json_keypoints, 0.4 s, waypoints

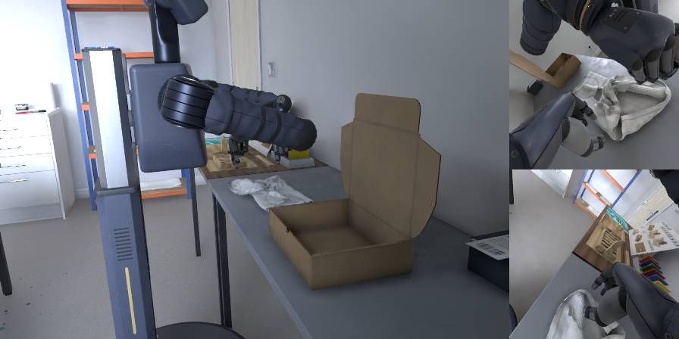R 286 266 90, -1 0 -100, 6 100 0, 19, tips 15 23 124, 15 70 125, 6 44 74, -10 40 66, -22 40 59. L 444 238 95, 0 0 -100, 38 92 0, 18, tips 15 -24 124, 15 -70 126, 7 -44 74, -10 -40 66, -21 -40 59. Base. Camera -38 -1119 433, 27 93 -25, 96 -28 -4
{"right": {"points": [286.5, 265.3, 209.6, 284.8, 246.5, 89.6, 287.0, 284.9, 89.7], "thumb": [15.1, 23.4, 124.1], "index": [15.3, 70.2, 125.2], "middle": [6.0, 43.6, 74.0], "ring": [-9.9, 40.4, 66.1], "little": [-21.6, 39.5, 59.5]}, "left": {"points": [443.4, 237.3, 214.5, 451.3, 255.3, 94.6, 436.5, 219.8, 94.4], "thumb": [15.0, -23.7, 124.1], "index": [15.0, -70.4, 125.8], "middle": [6.6, -43.8, 74.3], "ring": [-9.8, -40.1, 66.1], "little": [-21.1, -39.5, 59.0]}, "base": [0.0, 0.0, 0.000]}

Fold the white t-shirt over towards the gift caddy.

{"right": {"points": [270.1, 258.4, 179.0, 260.3, 242.0, 58.9, 279.9, 275.7, 59.1], "thumb": [15.1, 23.4, 123.8], "index": [14.9, 70.7, 125.0], "middle": [5.7, 43.1, 73.6], "ring": [-9.9, 40.3, 65.3], "little": [-21.0, 39.5, 58.8]}, "left": {"points": [443.5, 237.2, 214.5, 451.6, 255.7, 94.6, 436.4, 219.3, 94.4], "thumb": [15.0, -23.6, 124.1], "index": [14.9, -70.2, 125.8], "middle": [6.5, -43.9, 74.5], "ring": [-9.8, -39.6, 65.3], "little": [-20.9, -39.5, 59.1]}}
